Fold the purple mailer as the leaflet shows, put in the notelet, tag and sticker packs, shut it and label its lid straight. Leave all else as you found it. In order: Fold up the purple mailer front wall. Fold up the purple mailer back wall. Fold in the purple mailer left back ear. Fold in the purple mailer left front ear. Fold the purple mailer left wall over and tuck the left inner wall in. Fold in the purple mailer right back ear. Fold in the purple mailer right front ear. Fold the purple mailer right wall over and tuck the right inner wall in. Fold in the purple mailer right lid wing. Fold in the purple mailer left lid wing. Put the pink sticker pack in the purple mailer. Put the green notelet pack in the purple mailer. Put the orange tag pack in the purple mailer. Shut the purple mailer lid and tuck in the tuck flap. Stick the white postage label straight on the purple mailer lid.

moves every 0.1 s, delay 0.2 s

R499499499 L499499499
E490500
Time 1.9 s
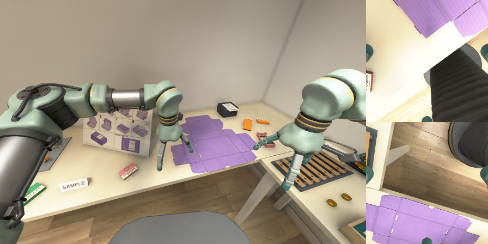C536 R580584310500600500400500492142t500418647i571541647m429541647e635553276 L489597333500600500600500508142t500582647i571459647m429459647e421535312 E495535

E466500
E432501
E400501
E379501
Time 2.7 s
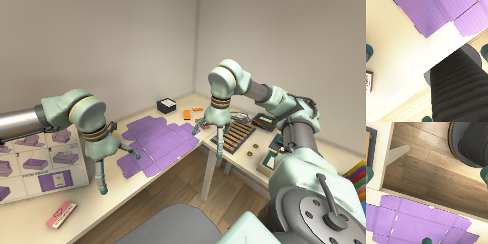C536 R517584341500600500423500436142t500418647i571541647m429541647e581553345 L430596307500600500577500564142t500582647i571459647m429459647e387535251 E460535

hold
hold
hold
hold
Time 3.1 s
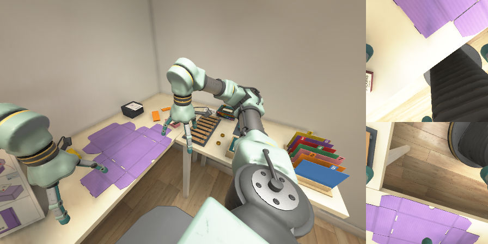C536 R500584342500600500433500425142t500418647i571541647m429541647e563553356 L418596296500600500567500575142t500582647i571459647m429459647e384535234 E451535

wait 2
E509501
E532504
E565507
E596511
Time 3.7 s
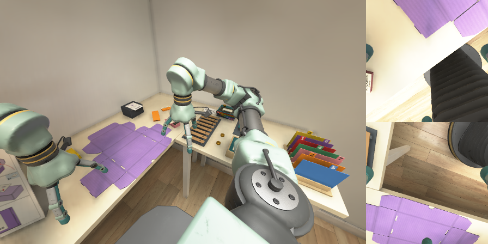C537 R504584342500600500431500428142t500418647i571541647m429541647e567553353 L421596299500600500569500572142t500582647i571459647m429459647e385535238 E453536

E617513
E620513
E605511
E573508
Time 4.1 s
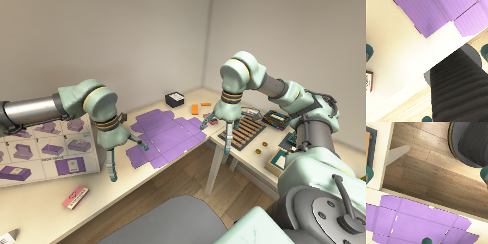C540 R553583330500600500407500464142t500418647i571541647m429541647e615552313 L459595326500600500593500536142t500582647i571459647m429459647e400534286 E478539

hold
hold
hold
hold
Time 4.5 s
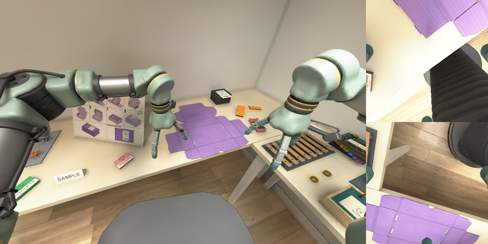C541 R576582314500600500401500488142t500418647i571541647m429541647e632551283 L484595333500600500599500512142t500582647i571459647m429459647e418533309 E493540

hold
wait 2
B499496502
B496487507
B493475514
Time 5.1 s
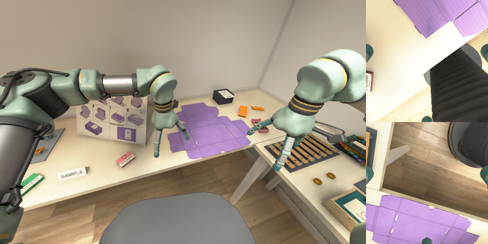C541 R577582313500600500401500489142t500418647i571541647m429541647e633551282 L485595333500600500599500511142t500582647i571459647m429459647e419533310 E493540

B490463521
B487453526
B485445530
B484441532
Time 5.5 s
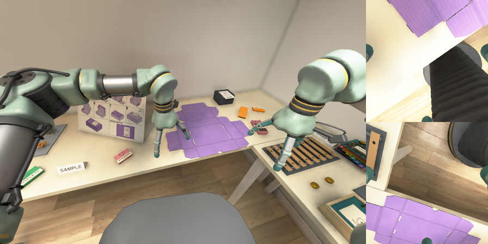C541 R578582313500600500401500489142t500418647i571541647m429541647e634551281 L486595333500600500599500511142t500582647i571459647m429459647e420533310 E493540

B484441532
B485444531
B487450528
B489458523
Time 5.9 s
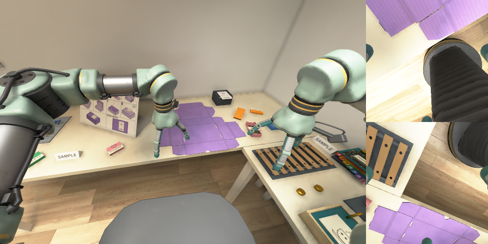C541 R577583314500600500401500489142t500418647i571541647m429541647e632551282 L485594334500600500599500511142t500582647i571459647m429459647e418533310 E493540

B491469517
B494481511
hold
hold
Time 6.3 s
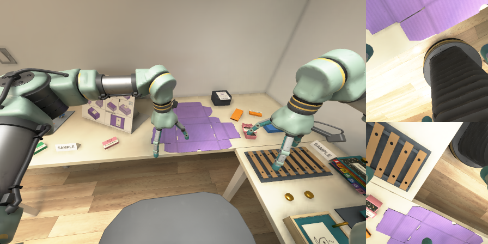C541 R576583314499600500401499489142t500418647i571541647m429541647e631551283 L484595333500600500599500511142t500582647i571459647m429459647e416533310 E493540

hold
hold
hold
hold
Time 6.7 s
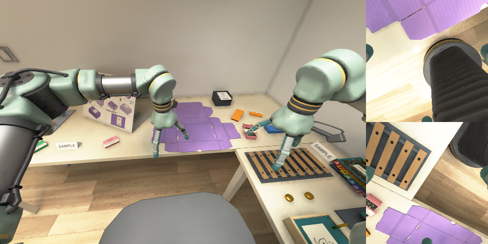C541 R577582313500600500401500489142t500418647i571541647m429541647e633551282 L485595333500600500599500511142t500582647i571459647m429459647e419533310 E493540

hold
hold
hold
hold
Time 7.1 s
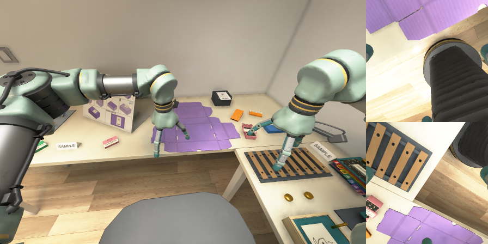C541 R577582313500600500401500489142t500418647i571541647m429541647e632551282 L485594333500600500599500511142t500582647i571459647m429459647e418533310 E493540

hold
hold
R498500504501499500500t500506500i495497500m505497500 L498500507501494498500t500494500i495503500m505503500
R497501510502497499500t500508501i495497501m505497501 L496501516502487497500t500488500i489506500m511506500
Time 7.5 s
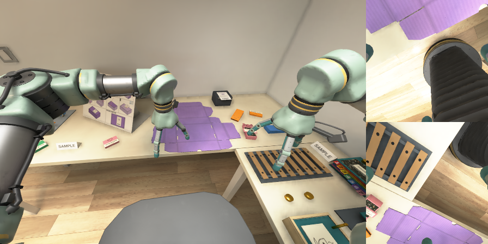C541 R577582313500600500401500489142t500418647i571541647m429541647e633551282 L485595333500600500599500511142t500582647i571459647m429459647e419533310 E493540

R495502518503495499500t500510503i487492504m513492504 L494502524503481495500t500489500i490506500m510506500
R493503526504493498500t500500499i499499499m501499499 L493502528504478494500t500491500i491505500m509505500
R492505533505491498500t500500499i499499499m501499499 L493502529505476494500t500494500i491506500m509506500
R491506539506490497500t500499498i502501497m498501497 L493502529505476494500t500495500i490506500m510506500
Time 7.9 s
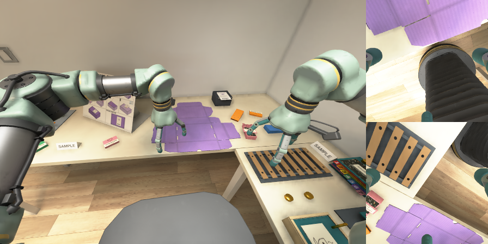C541 R576583318501600502401501484127t500427648i561535649m439535649e631552284 L484595340504600502596495527122t500569647i560466647m440466647e417535310 E493540

R491507542507489497500t500503500i499499499m501499499 L494502528505475494500t500495500i490505500m510505500
R490507544507488497500t500507501i491495502m509495502 L494502528504475494500t500493500i492504500m508504500
R490507544507488497500t500523502i471484502m529484502 L494502527504475493500t500492500i496502500m504502500
R490507544507488497500t500505500i493496501m507496501 L494502526504475493500t500492500i497502500m503502500
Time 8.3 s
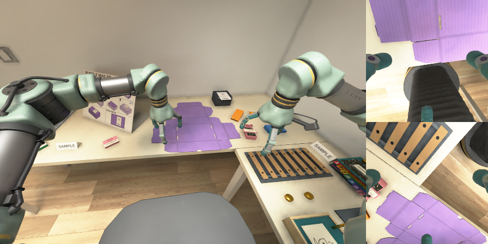C541 R574586331503600508404505474125t500429647i561535647m439535647e627552291 L483596349509599509585488551100t500562647i548472647m452472647e415539310 E493540

R490507544508488497500t500494499i508505498m492505498 L494502525505475493500t500501500i496503500m504503500
R490507545508488497500 L495502525505476494500t500489500i480512497m520512497
R490507545508488497500t500493499 L495502524505476494500t500497500i500500499m500500499
R491507545508488497500t500498499 L495502524505476494500i501500500m499500500
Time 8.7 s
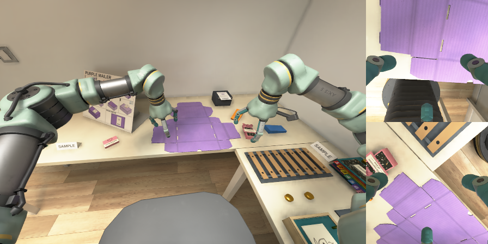C541 R571588345504599516408510462118t500431648i557533648m443533648e622552297 L481597357513598516568480571084t500556647i541476647m459476647e414543310 E493540

R490507544508487497500 L495502524504475494500t500502500i510494501m490494501
R490507544508487497500 L495502524504475494500
R490507544508487497500 L496502524505475493500
R490507545508488497500 L496502524505475493500
